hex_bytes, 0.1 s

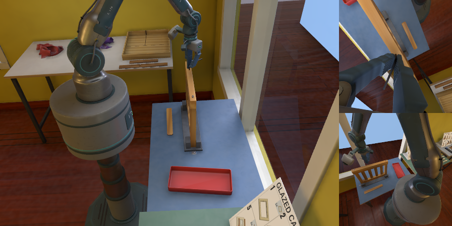R 67 719 1251, -2 100 -3, -69 1 72, 4. Camera 1119, -4 64 77, 100 6 0

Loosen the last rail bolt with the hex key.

73B9277D78057EB9E9FFA
